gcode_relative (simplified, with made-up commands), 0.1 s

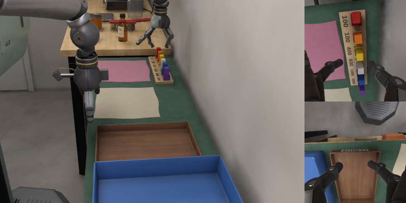R 433 -204 149, 0 -1 -100, -24 97 -1, 52, tips 0 -35 145, 23 103 129, 0 34 147, -23 103 129. L 600 489 122, 1 0 -100, 100 3 1, 51, tips 0 35 145, 23 -98 133, 0 -34 147, -23 -102 129. Base. Camera 667 -1040 664, -5 87 -49, 100 8 3

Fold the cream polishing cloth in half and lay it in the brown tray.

T1 G91 G1 X-4.4 Y28.0 Z-2.8 A0.0 B0.0 C-0.3 S51.8
T2 G91 G1 X-0.7 Y-29.6 Z0.2 A0.1 B0.0 C-6.9 S52.1
T2 M100 (index) 0.0 -1.8 -1.9
